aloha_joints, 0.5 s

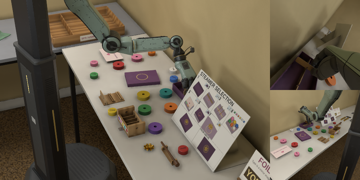R joints 32 26 67 -39 -80 74, 539 -436 63, -2 -7 -100, -23 -97 7, 0, tips 20 46 148, 32 63 150, 8 63 150, -13 51 67. Torso joints 736. Base. Camera -875 -1869 1390, 49 67 -55, 80 -59 0
[0.560, 0.460, 1.161, -0.685, -1.396, 1.288, 0.00, 0.020, 0.046, 0.148, 0.032, 0.063, 0.150, 0.008, 0.063, 0.150, -0.013, 0.051, 0.067, 0.736, 0.000, 0.000, 0.000]

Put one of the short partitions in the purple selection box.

[0.560, 0.465, 1.096, -0.692, -1.348, 1.328, 0.00, 0.022, 0.062, 0.142, 0.029, 0.053, 0.146, 0.007, 0.056, 0.146, -0.013, 0.051, 0.068, 0.736, 0.000, 0.000, 0.000]
